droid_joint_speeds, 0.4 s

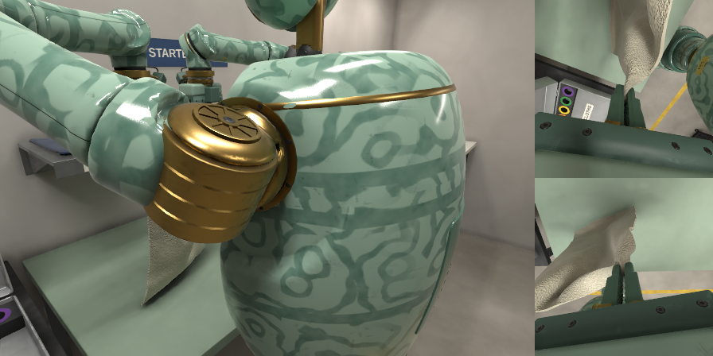R joints 122 45 -96 112 151 -116 108, 405 -189 404, 1 1 -100, -4 -100 -1, 5. L joints 121 16 -94 98 151 -109 23, 398 22 405, 0 0 -100, -100 6 0, 3. Torso joints 387. Base. Camera -122 458 554, 44 -84 -32, -89 -46 -1

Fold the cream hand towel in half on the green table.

[0.05, -0.04, -0.15, -0.08, -0.02, 0.12, -0.14, 0.94, -0.03, -0.02, -0.05, -0.07, 0.00, 0.02, -0.08, 0.99, 0.084, 0.000, 0.000, 0.000]
